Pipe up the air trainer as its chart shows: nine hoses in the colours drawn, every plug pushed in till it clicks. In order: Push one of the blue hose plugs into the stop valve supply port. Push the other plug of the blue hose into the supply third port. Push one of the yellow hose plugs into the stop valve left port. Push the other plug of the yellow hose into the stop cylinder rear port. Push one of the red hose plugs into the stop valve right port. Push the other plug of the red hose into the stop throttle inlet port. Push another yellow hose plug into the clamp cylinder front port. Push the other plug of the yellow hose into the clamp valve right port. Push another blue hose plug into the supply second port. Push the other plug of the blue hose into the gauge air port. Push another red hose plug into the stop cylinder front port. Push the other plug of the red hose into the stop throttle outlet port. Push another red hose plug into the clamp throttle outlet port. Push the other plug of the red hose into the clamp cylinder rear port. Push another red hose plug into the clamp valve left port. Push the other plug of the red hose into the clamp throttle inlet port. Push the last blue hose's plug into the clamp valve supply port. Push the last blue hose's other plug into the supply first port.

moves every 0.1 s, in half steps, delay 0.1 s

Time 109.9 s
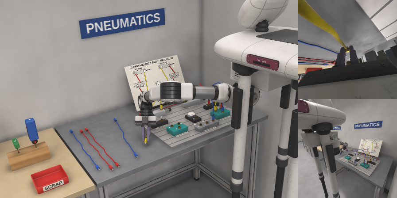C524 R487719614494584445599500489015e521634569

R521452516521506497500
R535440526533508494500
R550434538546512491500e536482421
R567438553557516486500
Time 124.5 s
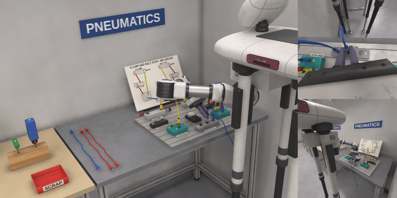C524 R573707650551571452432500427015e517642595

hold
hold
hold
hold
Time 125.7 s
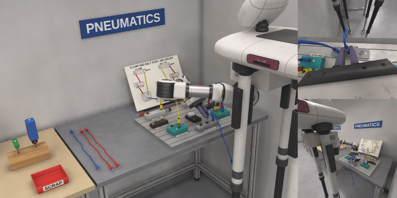C524 R573707650551571452432500427015e517642595

hold
hold
hold
hold
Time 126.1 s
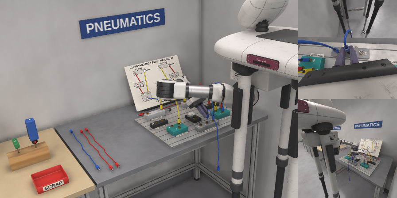C524 R573707650551571452432500427015e517642595

hold
hold
hold
hold
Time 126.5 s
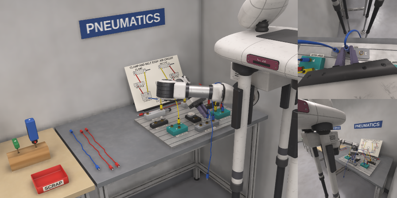C524 R573707650551571452432500427015e517642595

hold
hold
hold
hold
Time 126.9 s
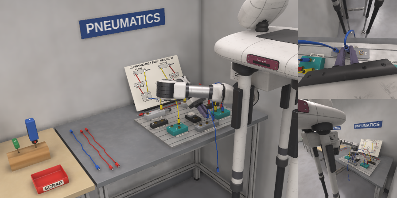C524 R573707650551571452432500427015e517642595

hold
hold
hold
hold
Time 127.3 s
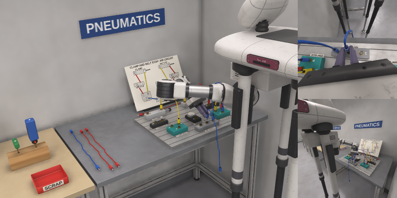C524 R573707650551571452432500427015e517642595

hold
hold
hold
hold
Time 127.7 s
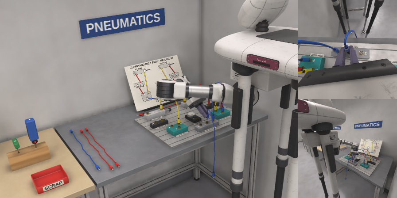C524 R573707650551571452432500427015e517642595

hold
hold
hold
hold
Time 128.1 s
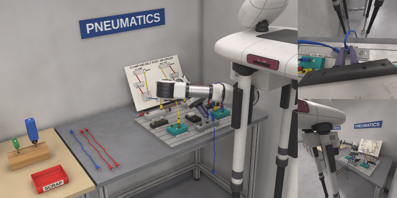C524 R573707650551571452432500427015e517642595

hold
hold
hold
hold
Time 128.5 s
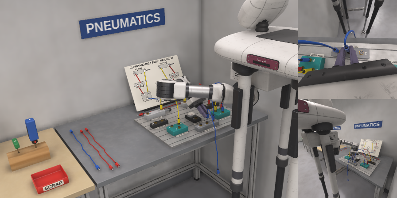C524 R573707650551571452432500427015e517642595

hold
hold
hold
hold
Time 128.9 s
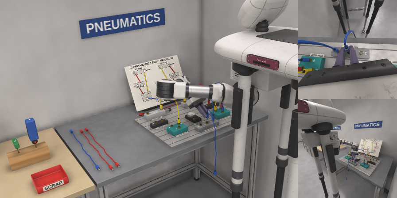C524 R573707650551571452432500427015e517642595

hold
hold
hold
hold
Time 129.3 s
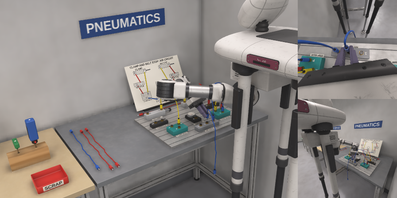C524 R573707650551571452432500427015e517642595

hold
hold
hold
hold
